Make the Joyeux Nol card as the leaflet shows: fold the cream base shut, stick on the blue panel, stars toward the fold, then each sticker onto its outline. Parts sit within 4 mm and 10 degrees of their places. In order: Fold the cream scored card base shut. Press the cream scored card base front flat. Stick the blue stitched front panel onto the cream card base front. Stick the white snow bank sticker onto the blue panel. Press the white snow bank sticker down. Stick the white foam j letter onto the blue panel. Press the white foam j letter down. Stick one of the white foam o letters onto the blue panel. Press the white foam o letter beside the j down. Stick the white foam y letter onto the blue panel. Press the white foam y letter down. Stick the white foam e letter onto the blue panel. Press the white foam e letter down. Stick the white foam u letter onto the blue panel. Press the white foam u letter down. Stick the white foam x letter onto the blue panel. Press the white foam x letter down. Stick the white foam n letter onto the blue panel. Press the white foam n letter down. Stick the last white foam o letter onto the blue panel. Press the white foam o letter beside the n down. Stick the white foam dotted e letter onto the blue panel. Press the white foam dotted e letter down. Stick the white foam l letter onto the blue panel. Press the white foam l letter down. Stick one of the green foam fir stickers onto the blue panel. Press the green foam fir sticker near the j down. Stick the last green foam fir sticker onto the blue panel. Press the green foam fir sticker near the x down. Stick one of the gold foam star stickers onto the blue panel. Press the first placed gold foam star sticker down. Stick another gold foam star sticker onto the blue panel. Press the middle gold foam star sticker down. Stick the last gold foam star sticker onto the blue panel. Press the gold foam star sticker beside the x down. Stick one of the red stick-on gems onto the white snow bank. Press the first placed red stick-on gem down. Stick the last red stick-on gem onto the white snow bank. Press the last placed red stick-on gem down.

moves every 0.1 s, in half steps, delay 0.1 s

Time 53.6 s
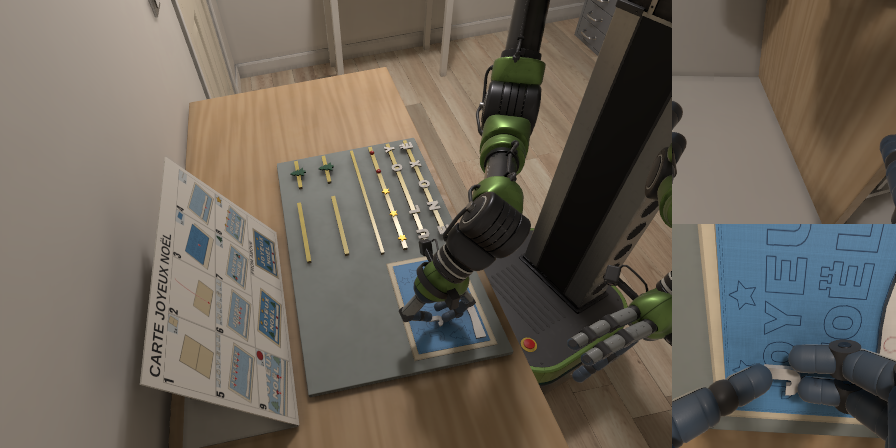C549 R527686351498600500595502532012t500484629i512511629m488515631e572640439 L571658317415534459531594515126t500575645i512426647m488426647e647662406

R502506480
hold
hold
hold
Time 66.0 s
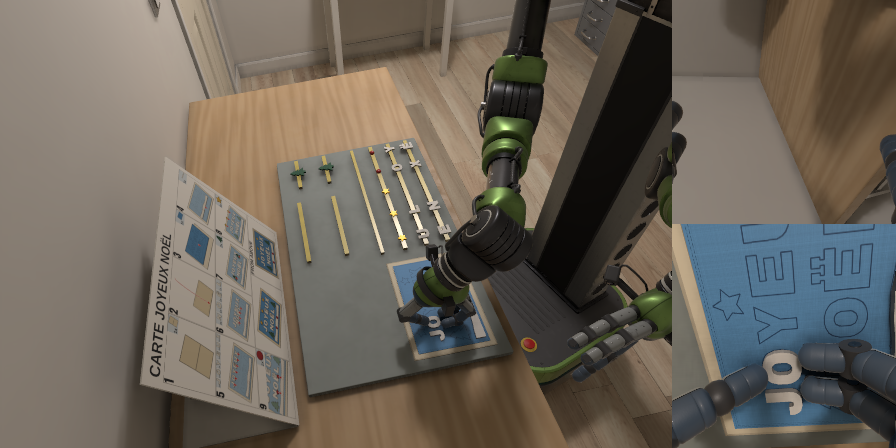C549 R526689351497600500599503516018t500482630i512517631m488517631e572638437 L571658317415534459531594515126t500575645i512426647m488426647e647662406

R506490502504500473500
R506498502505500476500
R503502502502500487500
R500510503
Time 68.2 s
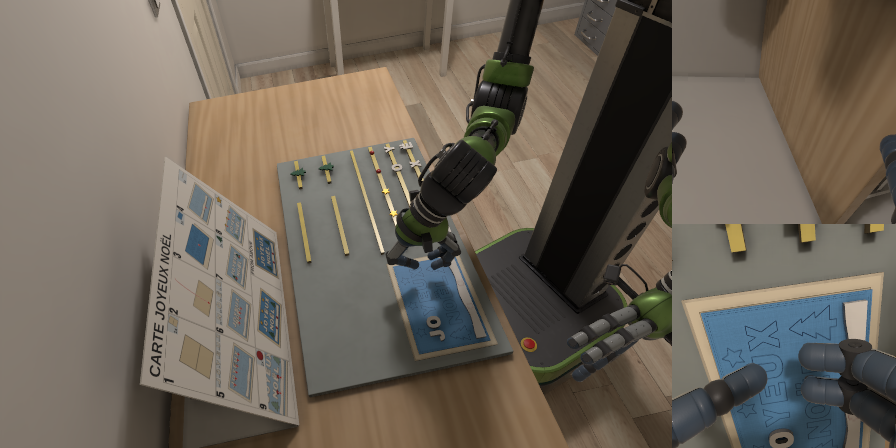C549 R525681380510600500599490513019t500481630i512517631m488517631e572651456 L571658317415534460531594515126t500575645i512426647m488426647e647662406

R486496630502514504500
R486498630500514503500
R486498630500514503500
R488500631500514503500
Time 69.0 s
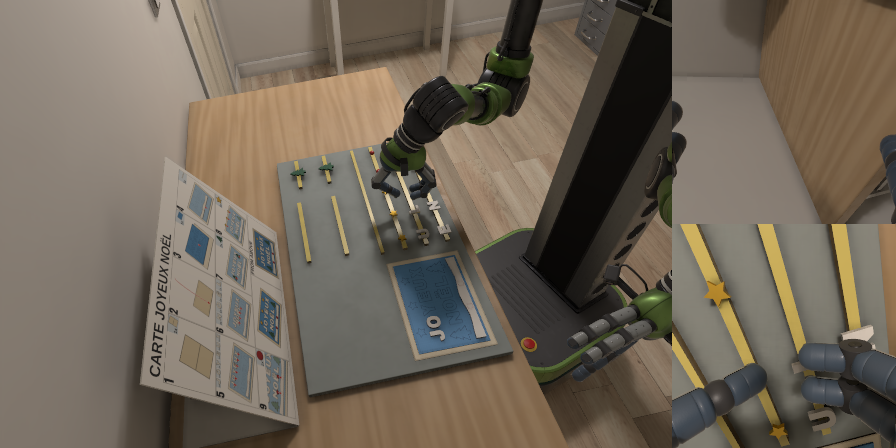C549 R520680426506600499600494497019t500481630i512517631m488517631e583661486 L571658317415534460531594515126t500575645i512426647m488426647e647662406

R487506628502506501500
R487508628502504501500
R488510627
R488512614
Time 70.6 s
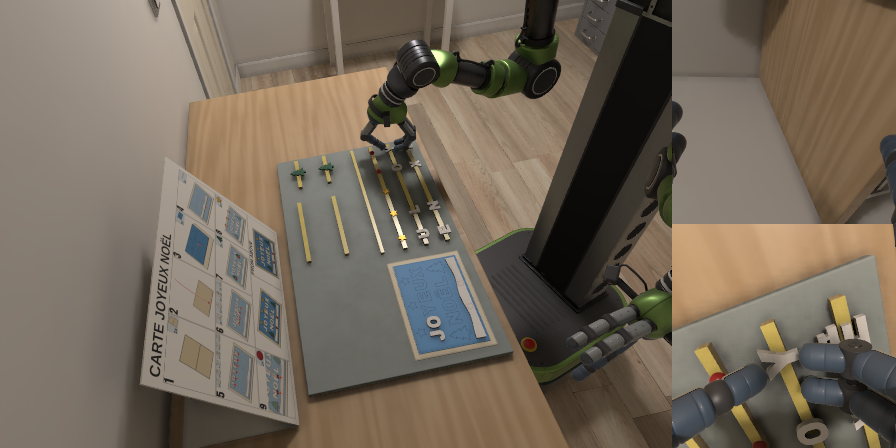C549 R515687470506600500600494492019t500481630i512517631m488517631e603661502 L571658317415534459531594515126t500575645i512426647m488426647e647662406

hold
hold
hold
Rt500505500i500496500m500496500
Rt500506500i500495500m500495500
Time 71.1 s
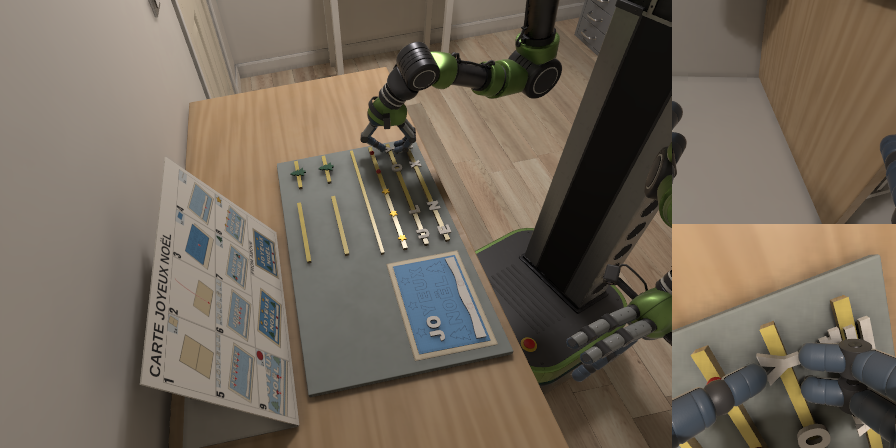C549 R515688470506600500600494492019t500481630i512517631m488517631e604661502 L571658317415534459531594515126t500575645i512426647m488426647e647662406

Rt500501499i500499500m500499500
Rt500502498i500498499m500499499
Ri500498498
Rt500503498i500497498m500498499
R502498501i500497499
R502492501t500503499
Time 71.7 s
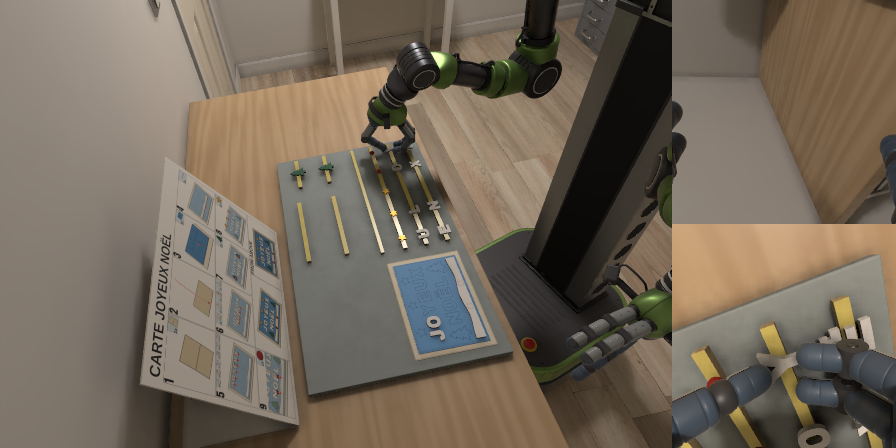C549 R515688470506600500600494492013t500484629i512516631m488514630e604661502 L571658317415534459531594515126t500575645i512426647m488426647e647662406

R501484498
R503476490t500502500
R505470476m500501500
R506472450
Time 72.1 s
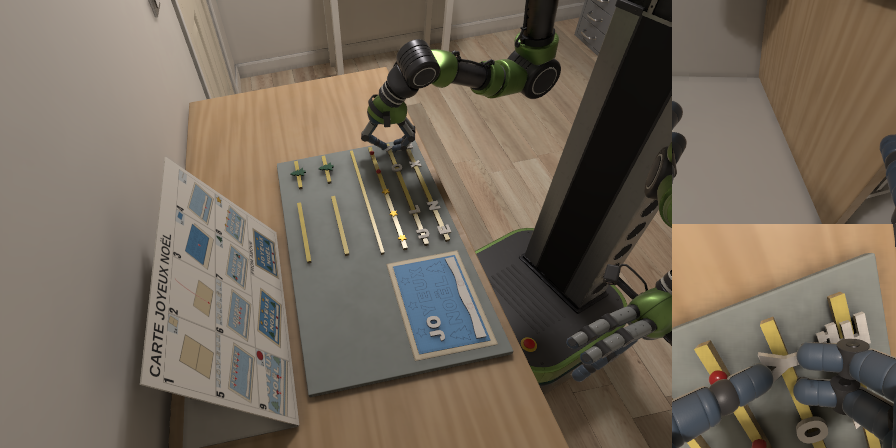C549 R515686470506600500600494492013t500485629i512516631m488512630e603661502 L571658317415534459531594515126t500575645i512426647m488426647e647662406

R509478425t500502499
R512486398
R513490382
R514492370
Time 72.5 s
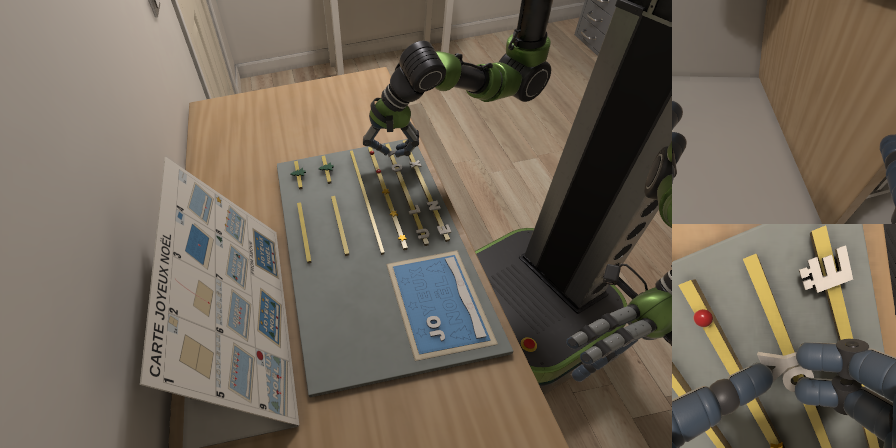C549 R516682458505600500600495492013t500485630i512516631m488513630e596662500 L571658317415534459531594515126t500575645i512426647m488426647e647662406

R515494368
R515496368
R515496368
R515498368
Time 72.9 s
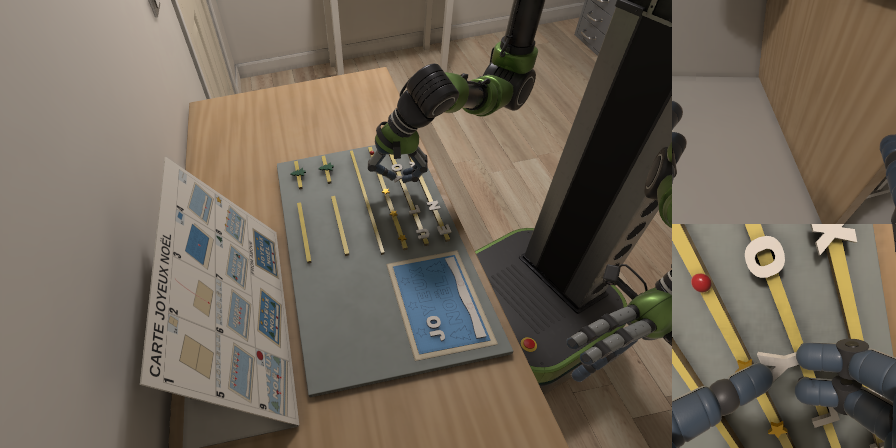C549 R518681434505600500600495492013t500485630i512516631m488513630e585662491 L571658317415534459531594515126t500575645i512426647m488426647e647662406

R515498368
R514500370
R514502370
R514502370
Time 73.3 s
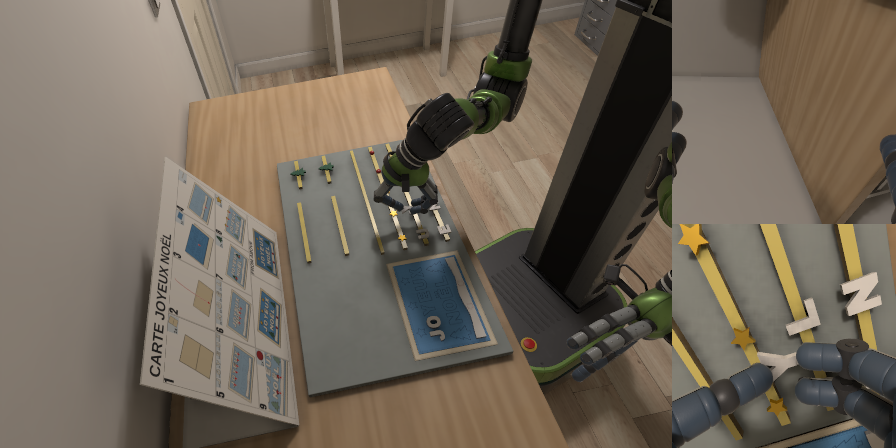C549 R520682411505600500600495492013t500485630i512516631m488513630e578659476 L571658317415534459531594515126t500575645i512426647m488426647e647662406

R514504370
R516504371m500499500
R516506371t500503498i500496498
R514508377
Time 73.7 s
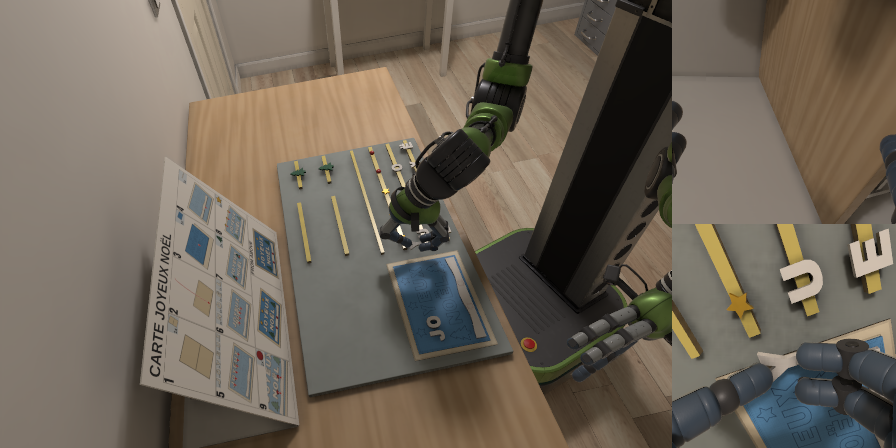C549 R522683387506600500600495492013t500485630i512516631m488513630e573653459 L571658317415534459531594515126t500575645i512426647m488426647e647662406

R512510386
R511510405
R509510423
R506510443
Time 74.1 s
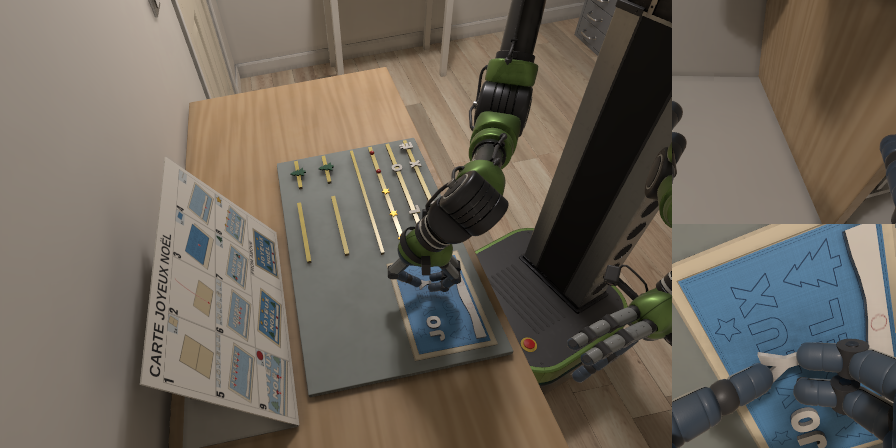C549 R524685366506600501600494492013t500485629i512516631m488513630e570643444 L571658317415534459531594515126t500575645i512426647m488426647e647662406

R505508462
R503504478
Rt500502499
hold
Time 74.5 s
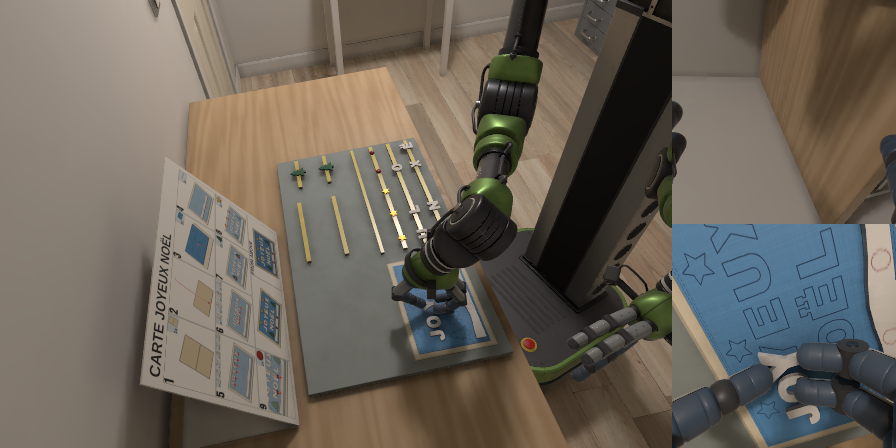C549 R525686357506600500600495492012t500485629i512516631m488513630e569638437 L571658317415534459531594515126t500575645i512426647m488426647e647662406

hold
R500504503
R499508504
R499512504
R499510502
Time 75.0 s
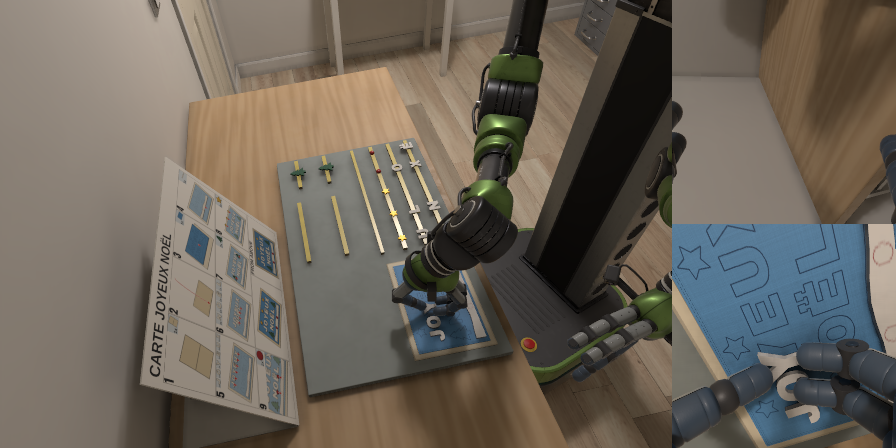C549 R525687357505600500600495492013t500485629i512516631m488513630e569638437 L571658317415534459531594515126t500575645i512426647m488426647e647662406

R500508503
R500502503
hold
hold
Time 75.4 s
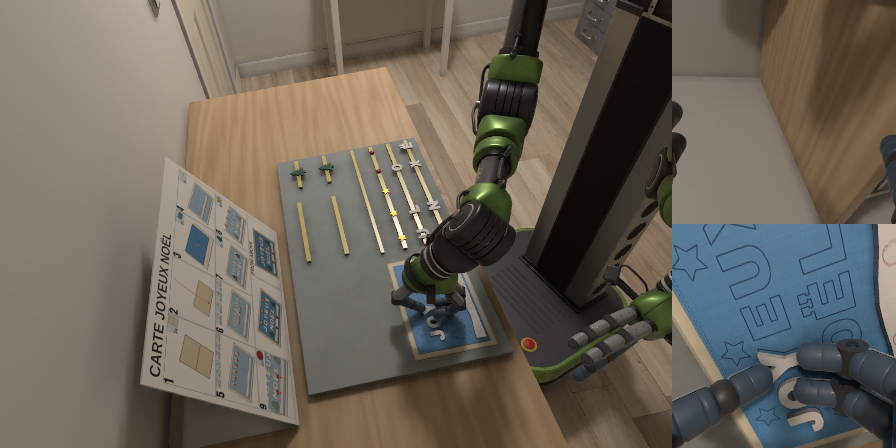C549 R525689357505600500600495492013t500485629i512516631m488513630e569638437 L571658317415534459531594515126t500575645i512426647m488426647e647662406

hold
Rt500501500i500498499
Rt500499500i500499500
Rt500498500i500502500m500502500
Rt500497500i500503500m500503500
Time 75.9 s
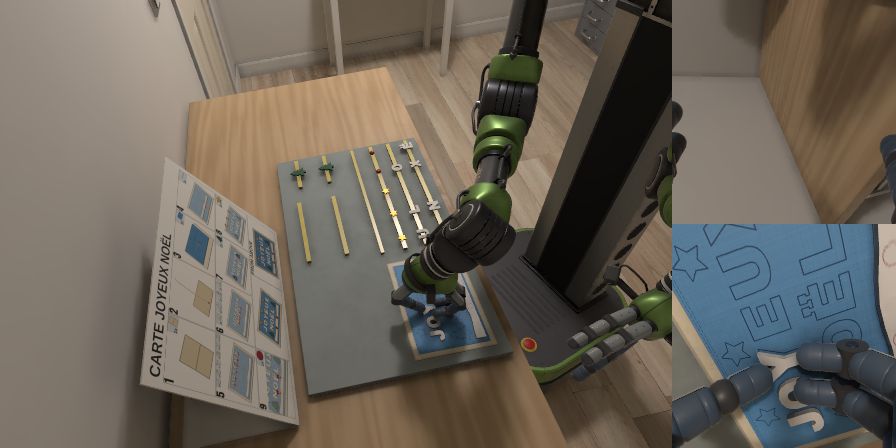C549 R525689357505600500600495492013t500484630i512516631m488513630e569638437 L571658317415534459531594515126t500575645i512426647m488426647e647662406

Rt500496500i500504500m500506500
hold
Rm500504501
hold
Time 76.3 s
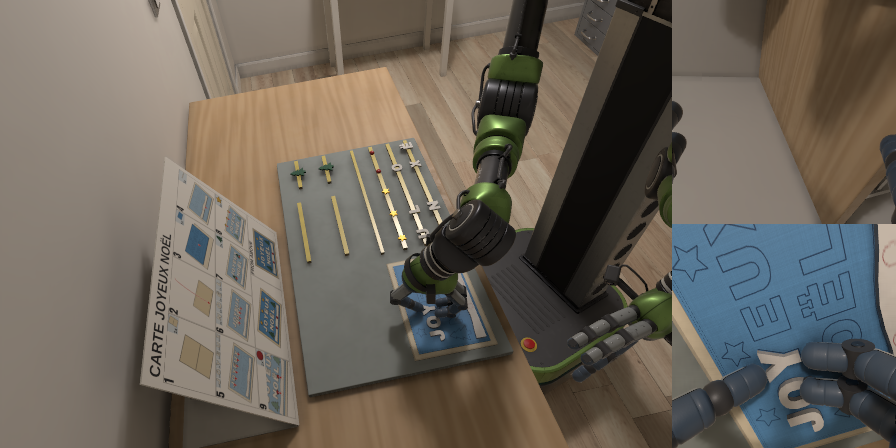C549 R525689357505600500600495492021t500481630i512519631m488517630e569638437 L571658317415534459531594515126t500575645i512426647m488426647e647662406

R500496503
R500490503i500500499
R509486504500498497500
R524488505499498492500
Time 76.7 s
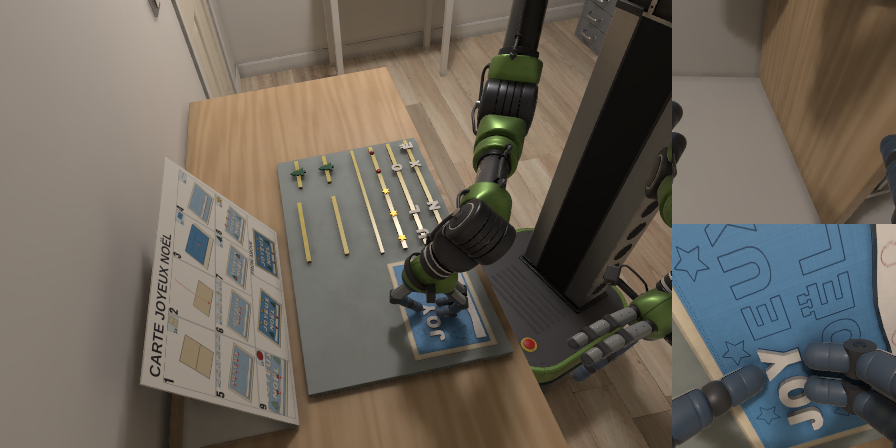C549 R525688357506600500600494492022t500480630i512519631m488519631e569638437 L571658317415534459531594515126t500575645i512426647m488426647e647662406

R530494506499500492500
R521502505
R509508504500500497500
R503514502
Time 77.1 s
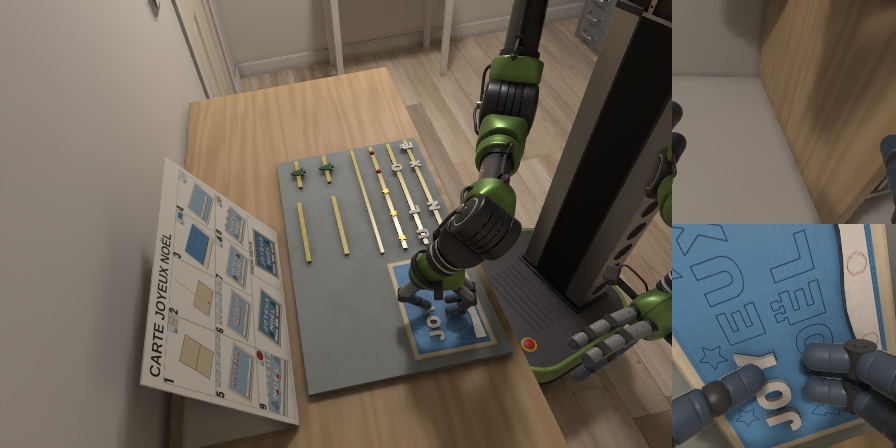C549 R529687358509600499599491493022t500480630i512519630m488519631e570639438 L571658317415534459531594515126t500575645i512426647m488426647e647662406

R500514503
hold
hold
Rt500498502
hold
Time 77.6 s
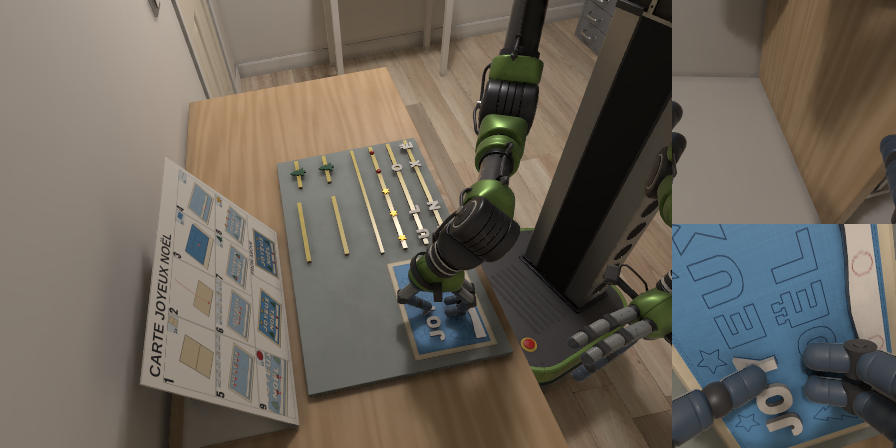C549 R529689358509600499599491493021t500481628i512519630m488519631e570639438 L571658317415534460531594515126t500575645i512426647m488426647e647662406

Rt500497503
R502502504
R502490504
R503478512t500497503
R506464529t500497502
R511460557499494502500t500500499
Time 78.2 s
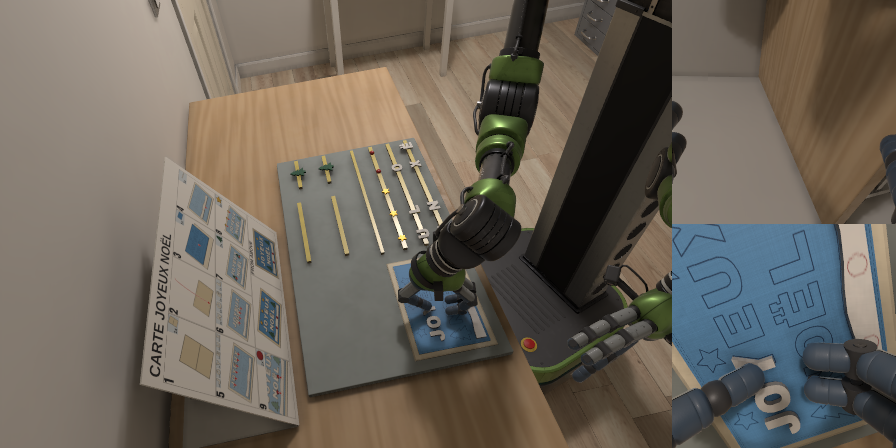C549 R529687358510600499599490493023t500479630i512519630m488519631e570639438 L571658317415534459531594515126t500575645i512426647m488426647e647662406

R518466589500486507500
R524476611499478512500
R526486622500472514500t500501499
R527496625500472514500t500501500
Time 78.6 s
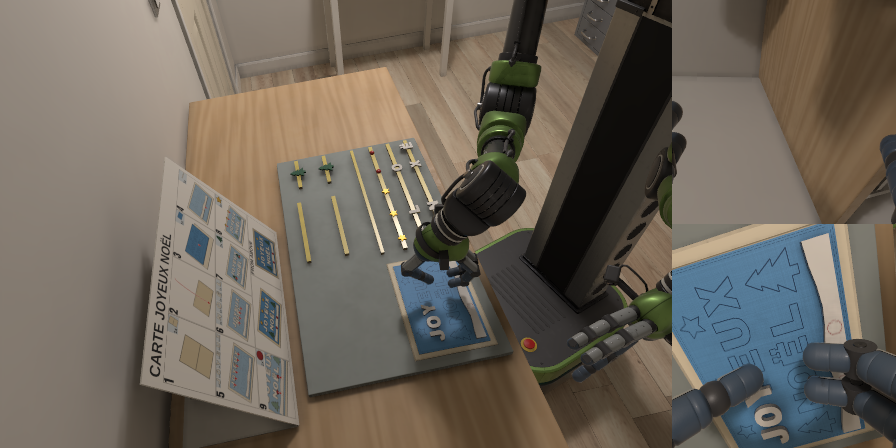C549 R532681371506600499600494500023t500479630i512519630m488519631e574648450 L571658317415534460531594515126t500575645i512426647m488426647e647662406

R525502623501474513500
R524508615500480510500
R521514601501488506500
R516516580
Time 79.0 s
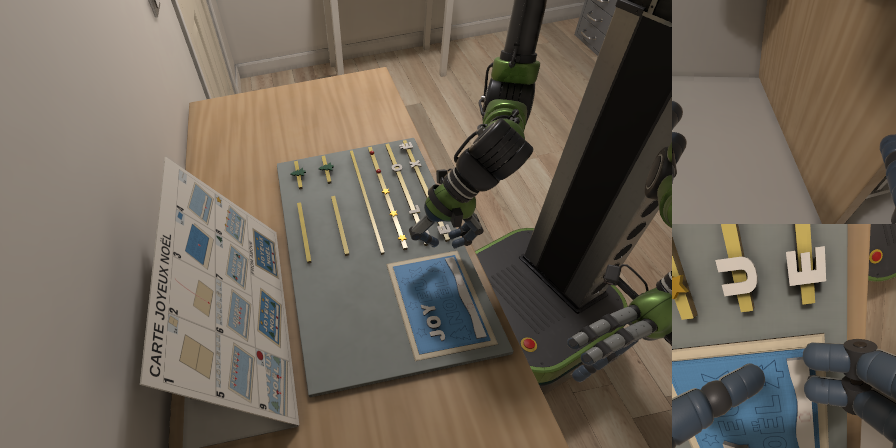C549 R536681392498600499599502516022t500480630i512519630m488519631e582658471 L571658317415534460531594515126t500575645i512426647m488426647e647662406

R511518560502498501500
R508514537
R505508521
hold
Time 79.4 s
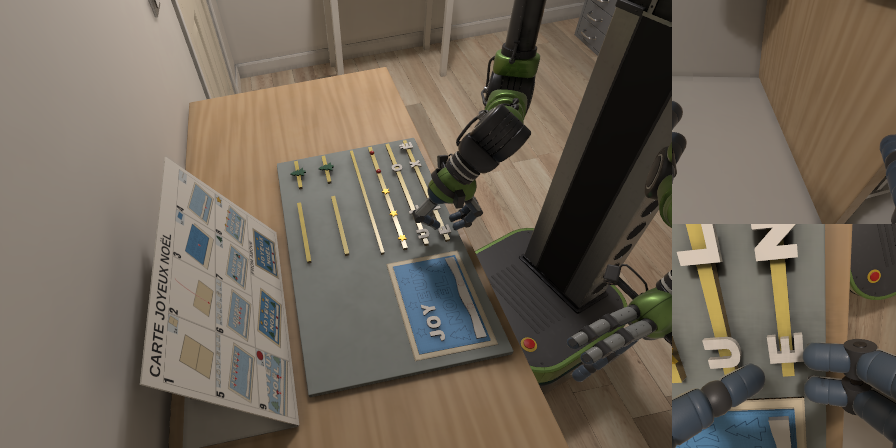C549 R539684404497600499598503518022t500480630i512519630m488519631e586661483 L571658317415534459531594515126t500575645i512426647m488426647e647662406

hold
hold
R502508501
R502516501
R502520501
